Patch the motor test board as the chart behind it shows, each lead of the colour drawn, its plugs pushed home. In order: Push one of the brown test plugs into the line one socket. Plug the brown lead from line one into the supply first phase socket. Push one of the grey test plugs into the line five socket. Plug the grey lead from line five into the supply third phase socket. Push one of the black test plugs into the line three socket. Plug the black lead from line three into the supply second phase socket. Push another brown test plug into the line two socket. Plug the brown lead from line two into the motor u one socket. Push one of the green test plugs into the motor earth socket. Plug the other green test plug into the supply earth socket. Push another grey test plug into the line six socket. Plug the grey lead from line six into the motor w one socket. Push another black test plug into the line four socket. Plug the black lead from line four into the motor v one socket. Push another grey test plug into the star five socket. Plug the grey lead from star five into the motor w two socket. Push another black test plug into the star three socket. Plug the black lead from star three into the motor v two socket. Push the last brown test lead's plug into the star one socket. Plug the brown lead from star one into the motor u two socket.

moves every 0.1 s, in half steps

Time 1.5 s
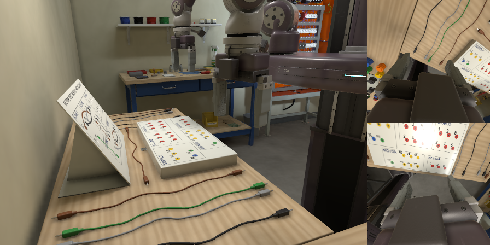C518 R494527499501600499438501578094e534418473 L522538367500600499438500579094e571431372

R503498501 L503498501
B500498499
B499491495
B498482490
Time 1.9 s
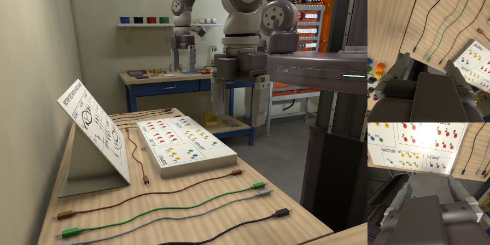C518 R494527501501600500438501579094e533419475 L521538369500600500439500579094e570431373

B497472484
B495464480
R499502505 L499498505 B494456476
B493450472
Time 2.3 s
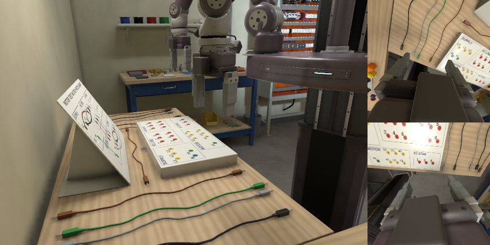C518 R490527523501600499443501583094e529419492 L509538389500600499444500583094e559431388

B493445469
B492441467
B491438466
B491437465
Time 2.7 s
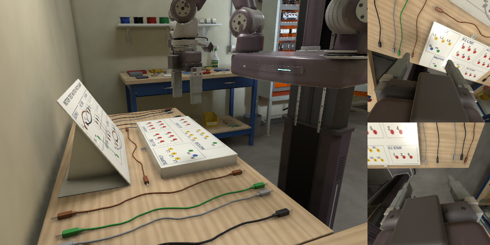C518 R488527552501600499451501587094e523419521 L495538417500600499451500587094e544431414

B491437465
B492439465
B492442467
B493446470
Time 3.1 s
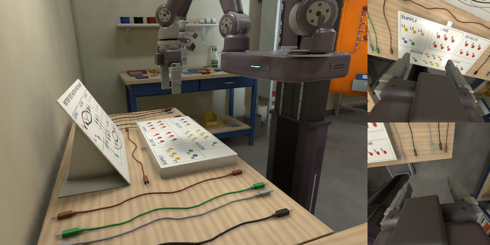C518 R489527591501600499461501592094e521418552 L481538456500600499462501592094e530431444

B493451473
B495458476
B496466481
B497475486
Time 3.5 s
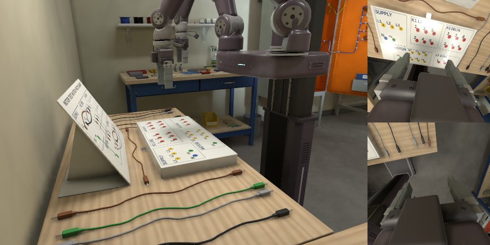C518 R491527611501600499466501594094e521418573 L475538477500600499467501594094e523431465

B498484491
B499493496
hold
hold
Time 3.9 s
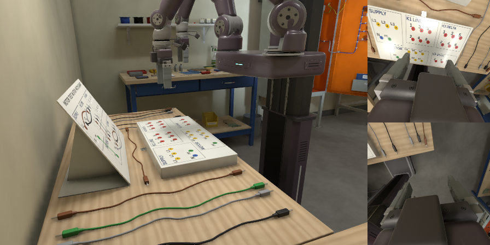C518 R493527616501600499468501595094e521418578 L474538482500600499469501595094e521431470

hold
hold
hold
hold
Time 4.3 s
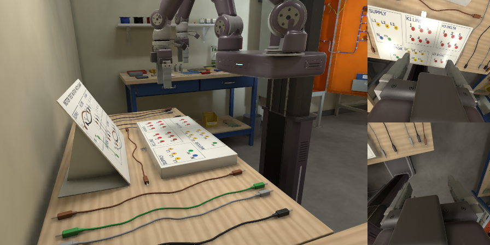C518 R492527616501600499468501595094e521419579 L474538483500600499469501595094e521431470

hold
hold
R503500498 L503502498
R502512499e499514503 L502512499e499514503
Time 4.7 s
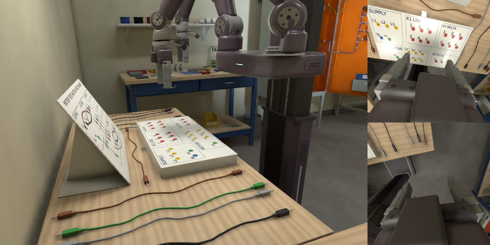C518 R492528616501600499468501595094e521419579 L474539482500600499469501595094e521431470

R502522499e498526501 L502522499e501526502
R502522499e500526500 L502522499e503526501
Re500514500
R503500498
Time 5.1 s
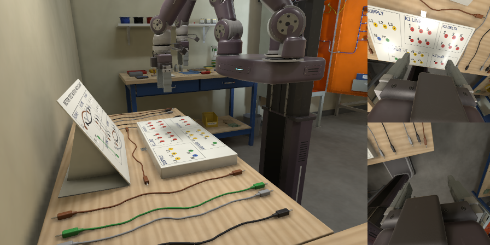C518 R492531616501600499468501595094e521423579 L474542483500600499469501595094e522436470

hold
hold
hold
R495502489500496500460
R485508476500488500460
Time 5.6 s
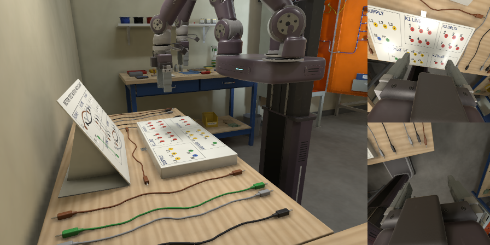C518 R492532615501600499467501594093e521423578 L474542483500600499469501595094e522435470

R473516456500478500460
R459522436500468500463
R446528418501460502500 L502500499
R437532407499454503500
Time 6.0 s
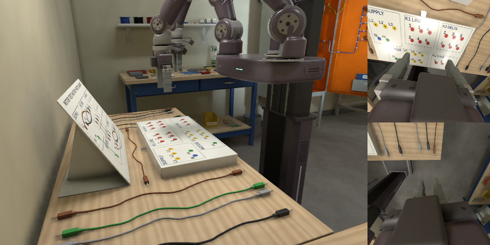C518 R483537603501600500448501585024e515424574 L474542483500600499469501595094e521435470

R436536403498450501500
R436536403498450501500
R433536402498450501500
R433534402499450503500
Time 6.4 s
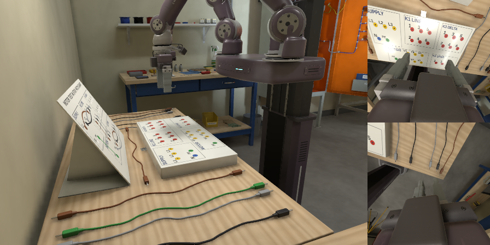C518 R470545583502600500421502561024e503428566 L474542483500600499469501595094e521436470

R433534402499452503500
R435534401497452502500
R435534401497454502500
R435534401499456503500
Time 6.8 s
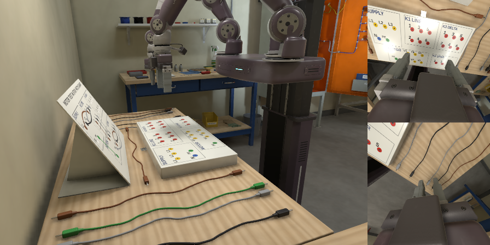C518 R458551566502600500406502534024e492436556 L474542483500600499469501595094e522435471

R436534403499458503500
R435534404497460502500
R433534402497462502500
R433536402498462501500
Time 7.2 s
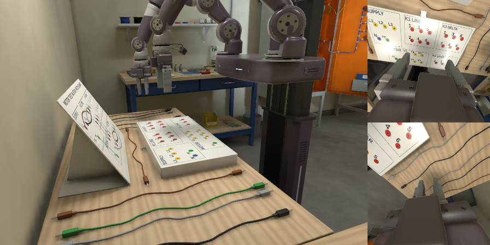C518 R442560543502600500400502502024e482446544 L474542483500600499469501595094e522435471

R437538405499464503500
R441544412498468504500
R449554424498474504500
R457564437498478501500
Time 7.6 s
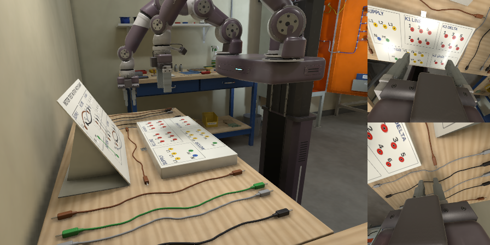C518 R430570525502600500402501478024e475460533 L474542483500600499469501595094e522435471

R470568455498482501500
R479564469498486504500
R488548480498490504500
R493528488499494503500
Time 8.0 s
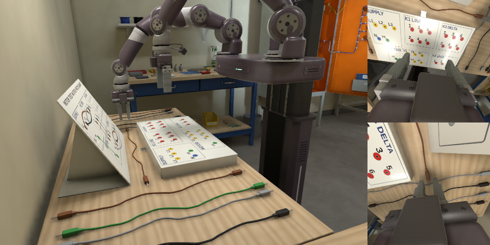C518 R425584518502600499405501468024e471475529 L474543483500600499469501595094e522435471

R497512495
hold
hold
hold
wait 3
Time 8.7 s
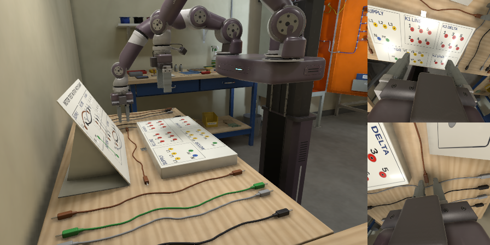C518 R424585517501600499406501467024e471477528 L474542483500600499469501595094e522435471

R506496499
hold
R503496498
hold
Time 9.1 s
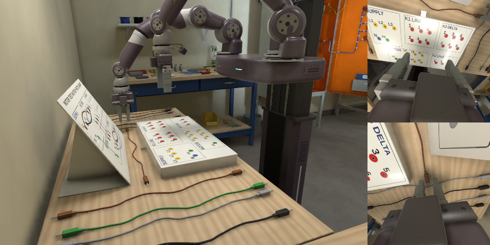C518 R424585517501600499406501467024e471477528 L474542483500600499469501595094e522435471

hold
R501504509
R501512521
R502526529503502501500
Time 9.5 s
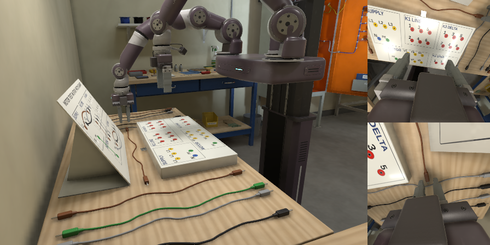C518 R424587519501600499406501467024e470478529 L474542483500600499469501595094e522435471

R500536531
R501538521
R501534509
R502526503 L503498498
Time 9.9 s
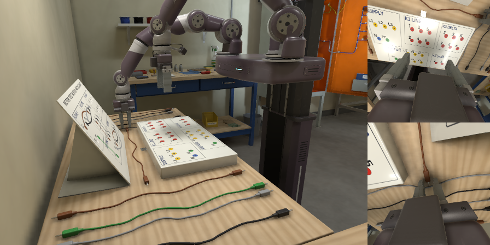C518 R424595524501600500405501467024e469485531 L474542483500600499469501595094e522435471

R503514501
R503504498
R503500498
hold
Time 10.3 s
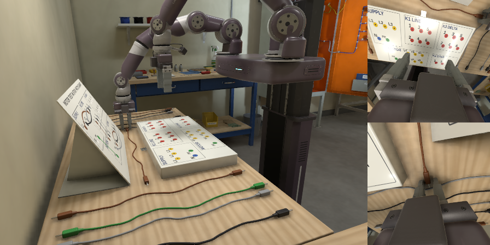C518 R424597524501600500405501467024e469487532 L474542483500600499469501595094e522435471

R502498499500500500476
hold
hold
hold
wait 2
